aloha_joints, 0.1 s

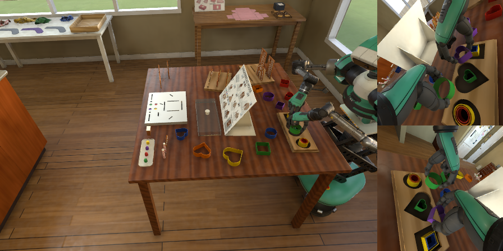R joints 84 38 -67 123 60 -78 39, 456 8 102, -1 1 -100, 75 66 0, 43, tips 15 18 124, 24 76 126, 6 77 126, -10 43 56, -22 41 51. L joints 82 61 -63 119 82 -65 6, 496 125 105, 0 -1 -100, -64 77 -1, 55, tips 16 -11 124, 24 -81 125, 6 -81 125, -10 -42 56, -22 -41 51. Torso joints 167. Base. Camera 1130 1071 1033, -1 -73 -68, -100 4 -3
[1.433, 1.061, -1.093, 2.079, 1.434, -1.139, 0.097, 0.57, 0.016, -0.011, 0.124, 0.024, -0.081, 0.125, 0.006, -0.081, 0.125, -0.010, -0.042, 0.056, -0.022, -0.041, 0.051, 1.458, 0.666, -1.168, 2.152, 1.050, -1.358, 0.684, 0.45, 0.015, 0.018, 0.124, 0.024, 0.076, 0.126, 0.006, 0.077, 0.126, -0.010, 0.043, 0.056, -0.022, 0.041, 0.051, 0.167, 0.000, 0.000, 0.000]

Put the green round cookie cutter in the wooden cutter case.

[1.409, 1.229, -1.062, 2.150, 1.511, -1.111, 0.046, 0.42, 0.016, -0.023, 0.124, 0.024, -0.074, 0.125, 0.006, -0.074, 0.124, -0.010, -0.041, 0.057, -0.021, -0.041, 0.051, 1.475, 0.543, -1.221, 2.115, 0.988, -1.370, 0.743, 0.30, 0.015, 0.029, 0.123, 0.023, 0.070, 0.125, 0.006, 0.072, 0.125, -0.011, 0.042, 0.056, -0.021, 0.041, 0.052, 0.166, 0.000, 0.000, 0.000]
